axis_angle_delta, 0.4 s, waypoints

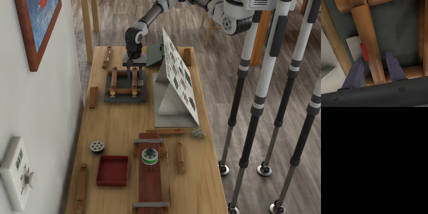R 686 -32 45, 0 1 -100, 100 0 0, 42. Base. Camera 655 1507 1094, -5 -78 -63, -100 4 3

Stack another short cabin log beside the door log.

position: -0.1 0.5 2.3; rotation: 0.09 -0.19 -0.98 0.6
base: 0.0 0.0 0.0
